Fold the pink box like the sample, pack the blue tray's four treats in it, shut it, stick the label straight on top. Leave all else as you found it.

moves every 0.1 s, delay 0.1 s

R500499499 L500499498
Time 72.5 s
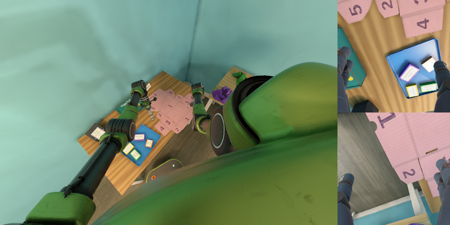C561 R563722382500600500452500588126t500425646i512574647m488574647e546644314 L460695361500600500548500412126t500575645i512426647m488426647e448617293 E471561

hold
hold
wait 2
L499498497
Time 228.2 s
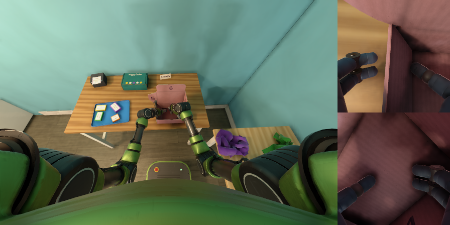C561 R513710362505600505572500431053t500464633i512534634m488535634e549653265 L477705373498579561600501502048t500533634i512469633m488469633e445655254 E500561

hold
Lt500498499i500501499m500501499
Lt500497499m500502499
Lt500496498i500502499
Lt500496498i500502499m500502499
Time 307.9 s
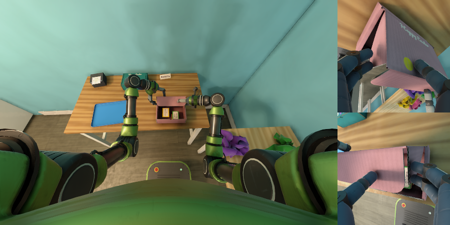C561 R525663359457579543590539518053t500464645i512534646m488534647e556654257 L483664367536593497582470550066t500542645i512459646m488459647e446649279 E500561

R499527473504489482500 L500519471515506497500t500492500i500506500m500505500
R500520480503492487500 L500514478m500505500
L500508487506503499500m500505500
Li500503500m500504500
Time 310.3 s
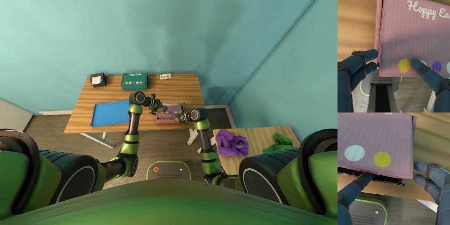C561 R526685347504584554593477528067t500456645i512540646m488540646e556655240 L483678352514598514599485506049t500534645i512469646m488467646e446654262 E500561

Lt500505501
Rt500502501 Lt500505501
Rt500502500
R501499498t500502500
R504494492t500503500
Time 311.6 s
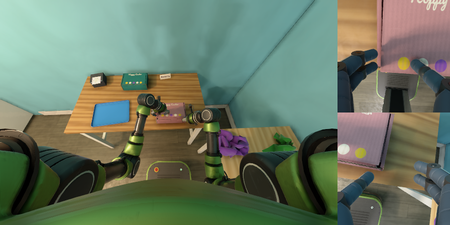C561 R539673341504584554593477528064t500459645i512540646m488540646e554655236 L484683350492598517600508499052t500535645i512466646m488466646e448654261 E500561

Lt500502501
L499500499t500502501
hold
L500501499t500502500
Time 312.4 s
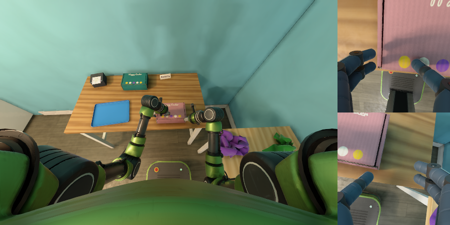C561 R541672341505584554593477528065t500458645i512540646m488540646e555655236 L484686349484597517599516500057t500537646i512464647m488464646e449654261 E500561

L503510497500498508500
L502509498500498507500
L501508498
L499507498t500504501
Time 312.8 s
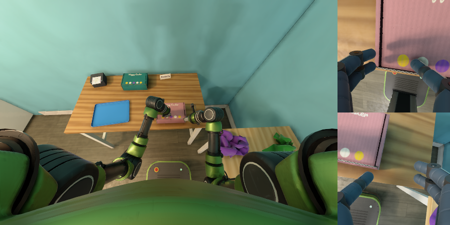C561 R540672341505584554593477528065t500458645i512540646m488540646e554655237 L485687349478596517597522502054t500535645i512464647m488464646e450654262 E500561

R499498501498503502500t500505500i500497500m500497500 L497498498
R498495501495505503500t500503500 L494486498t500506501
R498493501493507505500t500502500i500499500m500499500 L485471498
R498491500492508505500t500508499i500493499m500493499 L476460502501500501500t500501500i500501500
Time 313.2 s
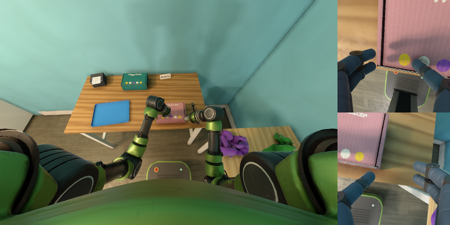C561 R540671341505586550595481525060t500461645i512538647m488538646e554655239 L484684348476596517597524503059t500540646i512464647m488464646e450654262 E500561

R498491499492508505500t500503500i500497500m500497500 L469466517505503502500t500498500
R498491499492508505500t500505500i500495500m500495500 L465480534510506502500t500497500m500501500
R498492499491508505500t500504501i500496501m500496501 L463493547514509504500t500497500i500503500m500503500
R497492500491508505500i500495500m500495500 L460500552516510504500t500497500i500501500m500502500
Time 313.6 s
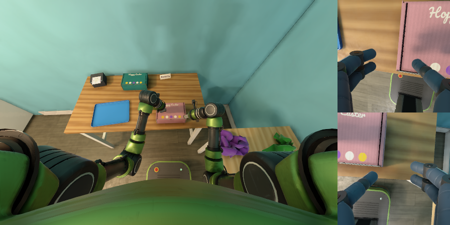C561 R540669341504591542598488518049t500467645i512533646m488533646e554655244 L474676357476594526597525500056t500537646i512465647m488464646e449653266 E500561

R496494501490508505500t500505500i500495500m500495500 L457501553516510506500t500496500i500503500m500503500
R496495500489508504500t500505500i500495500m500495500 L455501551516510506500t500498500i500501500m500501500
R496499500488507504500t500505500i500495500m500495500 L452501548516511508500
R496502501486507504500t500505500i500495500m500495500 L449501546516511509500t500499500i500501500
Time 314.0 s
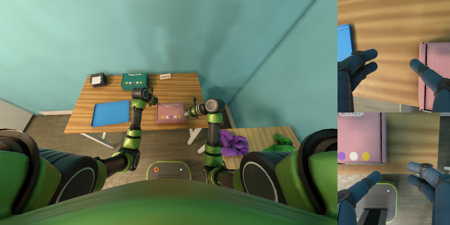C561 R539668341502595530599495510038t500473646i512528647m488527646e555655250 L460676374474586544595532494051t500535646i512466647m488466646e447652270 E500561

R496505501485507504500t500505500i500495500m500495500 L447500543516511510500
R497505501485507503500t500502499i500499500m500499500 L444500541516510511500
R498504500489505502500t500508498i500494499m500494499 L442499538516510512500i500501500m500501500
Rt500502500i500499500m500499500 L440499535515510513500m500500501
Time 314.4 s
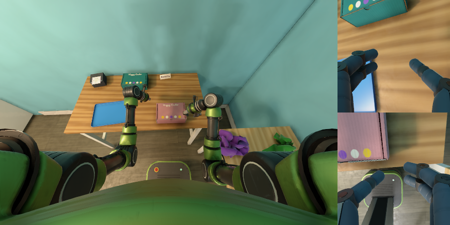C561 R538669341500599515600499503029t500477645i512524646m488523646e555654257 L443676388472574561589543489050t500534646i512467647m488466646e444651273 E500561

Rt500506499i500495499m500495499 L439498530514510514500t500496499i500503500m500503500
R500499499t500497501i500500501m500500501 L437498526514510515500t500498500i500502500
L435498523513511516500t500496499i500503499m500503499
L433499520512511517500t500500501i500501500m500501500
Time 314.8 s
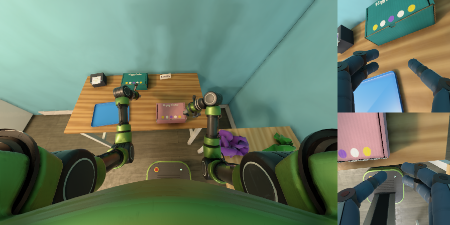C561 R537670341500599513600500503025t500479645i512521647m488521647e555654258 L423676398469559574580558487045t500531645i512469647m488469646e440650275 E500561

Rm500501500 L432499515511510518500m500501500
L432500511511510519500t500500501m500500501
L431500506510510521500t500499500i500501500m500501500
L431501502509510521500i500501500
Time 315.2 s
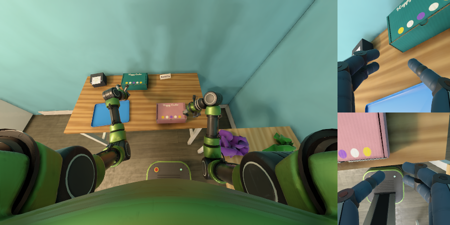C561 R538670341500599513600500503027t500477645i512522647m488522647e555654258 L401676403468543584565574487045t500531646i512470647m488469647e434649277 E500561

L432502497507510522500i500502500m500502500
L433503493506510522500t500499500i500501500m500501500
L434504489504509523500t500495499i500503500m500503500
L435505485503509523500t500498500i500502500
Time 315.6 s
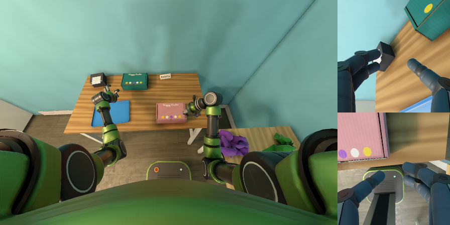C561 R538669341500599513600500503027t500477645i512522647m488522647e555654258 L380676402469529591544589486041t500530646i512471647m488471647e428648277 E500561

L437506481502509523500t500496499i500503499m500503499
L439508477501509523500t500499500i500501500m500501500
L441509474500509523500t500499500i500501500m500501500
L445510473499508522500t500501500
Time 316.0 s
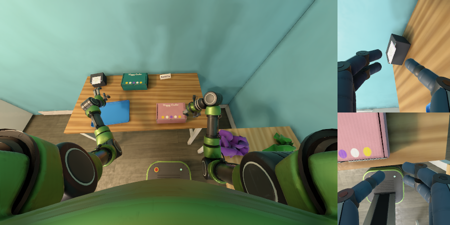C561 R538669341500599513600500503027t500477645i512522647m488522647e555654258 L360679396473520594519597485037t500527645i512473646m488473646e422647276 E500561

L460507479499505516500
L478504487499503510500
hold
hold
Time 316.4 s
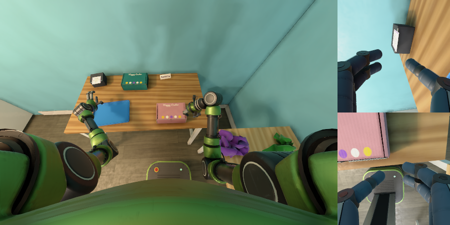C561 R538669341500599513600500503027t500477645i512522647m488522647e555654258 L350681391475517595505599484037t500528645i512474646m488473646e419647276 E500561

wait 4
R501500499
L502498499
hold
hold
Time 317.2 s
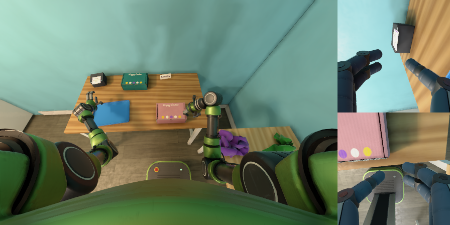C561 R538670341500599513600500503027t500477645i512522647m488522647e555654258 L350681391475517595504599483037t500528645i512474646m488473646e419647276 E500561

hold
B501501500
B508504500
B521509500
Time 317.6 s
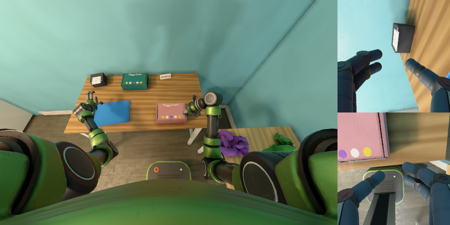C561 R537669342500599513600500503027t500477645i512522647m488522647e555654259 L350680392475517595504599484037t500528645i512474646m488473646e419647277 E500561

B534515500
B542519500
B543519500
B538517500
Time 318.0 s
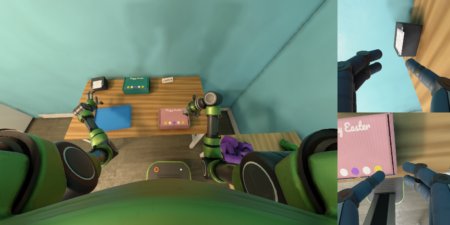C561 R538670341500599513600500503027t500477645i512522647m488522647e555654257 L350681391475517595504598483037t500528645i512474646m488473646e420647275 E500561

B527512500
B513506500
R504497493
hold
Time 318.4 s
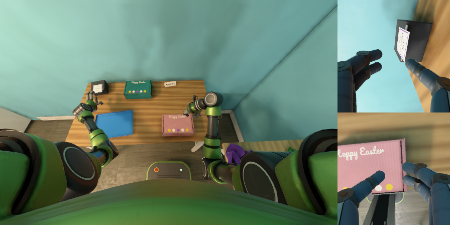C561 R538670340500599513600500503027t500477645i512522647m488522647e556654255 L351681390475517595504598483037t500528645i512474646m488473646e421647273 E500561

hold
hold
hold
hold
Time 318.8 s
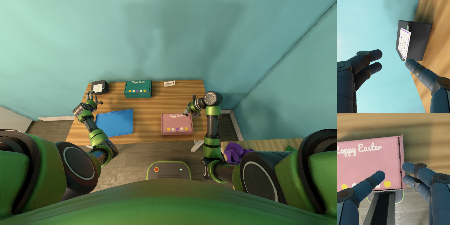C561 R538670342500599513600500503027t500477645i512522647m488522647e555654258 L350681391475517595504598483037t500528645i512474646m488473646e419647276 E500561

hold
hold
hold
hold
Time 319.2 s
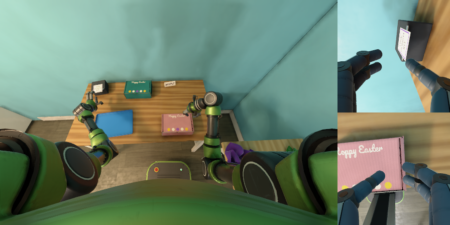C561 R538669341500599513600500503027t500477645i512522647m488522647e555654258 L350680391475517595504599483037t500528645i512474646m488473646e419647276 E500561

hold
L497510511502500500500
L494520523504500501500
L491528532505500501500
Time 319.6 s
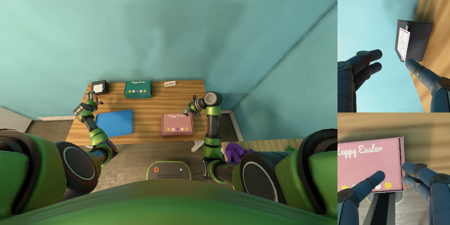C561 R538670341500599513600500503027t500477645i512522647m488522647e555654258 L349683394475515596504599485037t500528645i512474646m488473646e418645278 E500561

L491530535505500501500
L492524532
L494516526502500501500
L494508522
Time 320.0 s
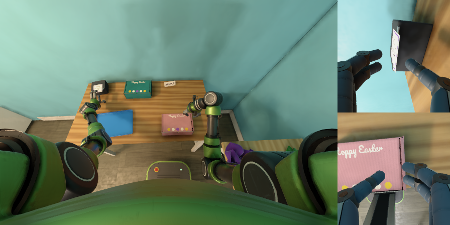C561 R538670341500599513600500503027t500477645i512522647m488522647e555654258 L346692405475511596503599490037t500528645i512474646m488473646e410637289 E500561

L495503519
L497500513
hold
hold
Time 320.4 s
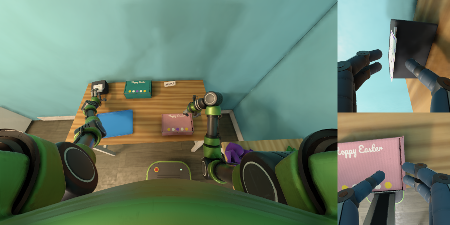C561 R538670341500599513600500503027t500477645i512522647m488522647e555654258 L345693410475510596502599490037t500528645i512474646m488473646e405630297 E500561

Lt500496500i500504500m500504500
Lm500505500
Lt500496500i500505500
Lt500496500i500505500m500505500
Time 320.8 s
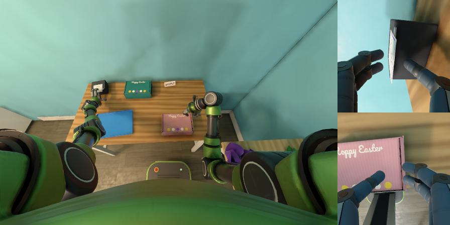C561 R538670341500599513600500503027t500477645i512522647m488522647e555654258 L345693410475511596503599490030t500524645i512477646m488477646e405630297 E500561

Lt500496500i500504500m500505500
Lt500496500i500505500m500505500
Lt500496500i500505500m500505500
Lt500496500m500505500
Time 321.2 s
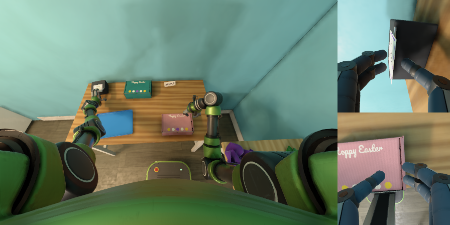C561 R538670341500599513600500503027t500477645i512522647m488522647e555654258 L345693410475511596503599490020t500520645i512482646m488483646e405630297 E500561

Lt500496500i500505500m500505500
Lt500496500i500505500m500505500
Lt500496500m500505500
Lt500496500i500505500m500505500
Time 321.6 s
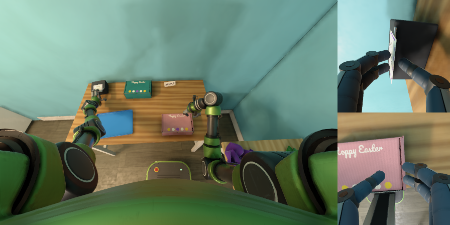C561 R538670341500599513600500503027t500477645i512522647m488522647e555654258 L345693410475511596503599490011t500516645i512487646m488488647e405630297 E500561

Lt500496500i500505500m500505500
Lt500496500i500505500m500505500
Lt500496500i500505500m500505500
Lt500496500i500501500m500500499
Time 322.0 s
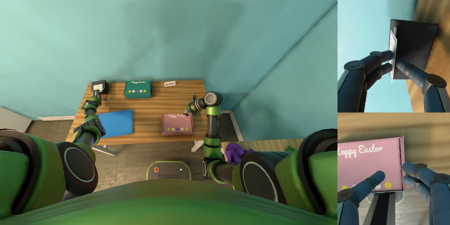C561 R538670341500599513600500503027t500477645i512522647m488522647e555654258 L345693410475510596502599490001t500510645i512492647m488492647e405630297 E500561

L502498499t500496500m500499499
L503492495496500499500t500500499i500502499m500502499
L504483490491500498500t500497498i500505498m500506498
L506476483489500497500m500506499
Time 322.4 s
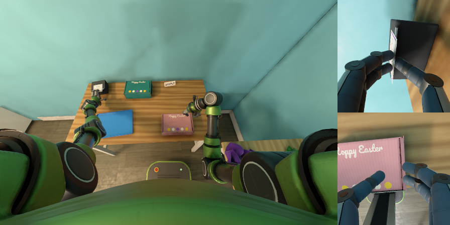C561 R538670341500599513600500503027t500477645i512522647m488522647e555654257 L345691409475514596503599487000t500510646i512493646m488494646e407632295 E500561

L507472475488499497500
L508465470489499497500
L507462470490499497500
L505471478492500498500i500503499
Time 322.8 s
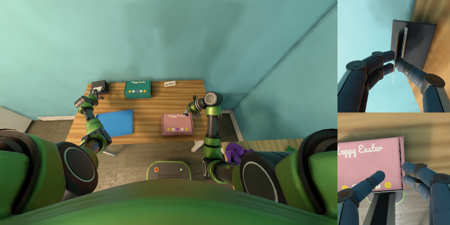C561 R538669341500599513600500503027t500477645i512522647m488522647e555654258 L347682402476527593507596474000t500510645i512494646m488495646e412640287 E500561

L503482487
hold
hold
hold
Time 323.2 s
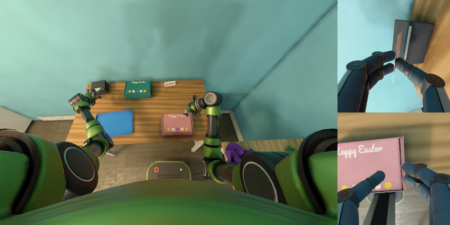C561 R538670341500599513600500503027t500477645i512522647m488522647e555654258 L348678398476531592508595470000t500509645i512495646m488495646e414641285 E500561

Lm500503498
L504498497t500497499
L521498489
L540498480500501500500
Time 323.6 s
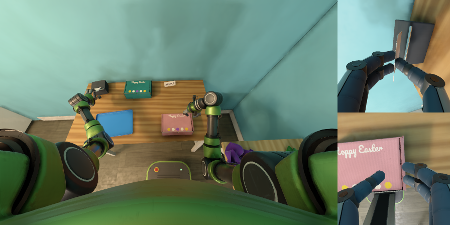C561 R538670341500599513600500503027t500477645i512522647m488522647e555654258 L349678398476531592508595470000t500509645i512494646m488495646e415642284 E500561

L556497472
L563496468500502500500
L565495466500502500500
L565496466
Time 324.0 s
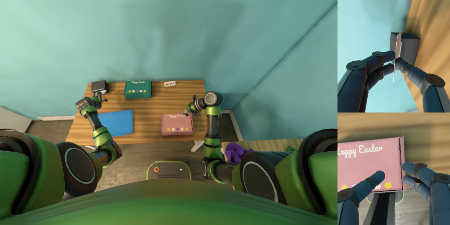C561 R538670341500599513600500503027t500477645i512522647m488522647e555654258 L367677389477532592508595469000t500509645i512494646m488495646e427650272 E500561

L565496466500502500500
L565497466500502500500
L565496466499503500500
L565496466
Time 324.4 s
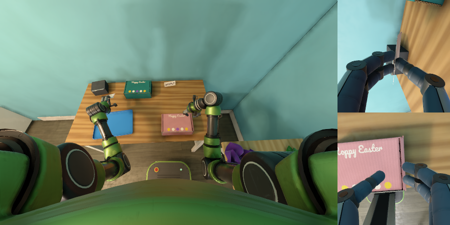C561 R538670341500599513600500503027t500477645i512522647m488522647e555654258 L388676378479532592507595468000t500509645i512494646m488495646e439654257 E500561

L565496466500503500500
L565497466500502500500
L564497466500502500500
L564497466500502500500
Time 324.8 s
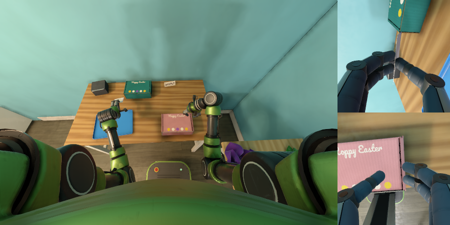C561 R538670341500599513600500503027t500477645i512522647m488522647e555654258 L408676368481533592506594467000t500509645i512494646m488495646e446655241 E500561

L564497466500503500500
L564497466
L564497466499503500500
L564497466
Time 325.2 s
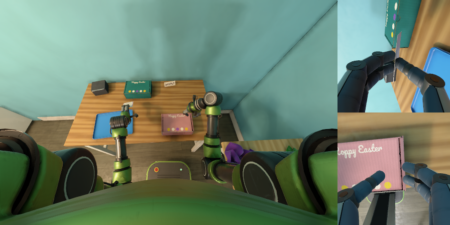C561 R538670342500599513600500503027t500477645i512522647m488522647e555654258 L429675357483534593505594467000t500509645i512494646m488495646e446653227 E500561

L564497466499503499500
L564496466
L564496466500503499500
R499500499i500499500 L564497466
